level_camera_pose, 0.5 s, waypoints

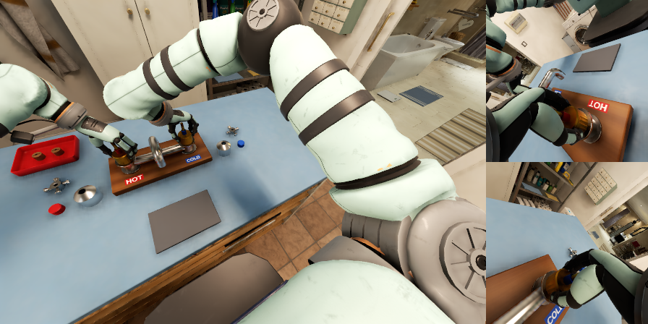R -155 377 382, 1 100 -1, 67 0 74, 35, tips 13 15 104, 20 63 105, 6 62 105. L -313 378 294, 1 100 0, -100 1 -5, 35, tips 14 -16 104, 20 -63 105, 5 -63 105. Base. Camera 466, 7 79 60, 100 -8 0
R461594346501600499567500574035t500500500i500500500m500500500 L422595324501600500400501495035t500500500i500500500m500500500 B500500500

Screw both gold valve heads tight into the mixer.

R461594346500600500572500570020t501509499i499495500m500495499 L422595323501600500400501501020t499493499i499506499m500505499
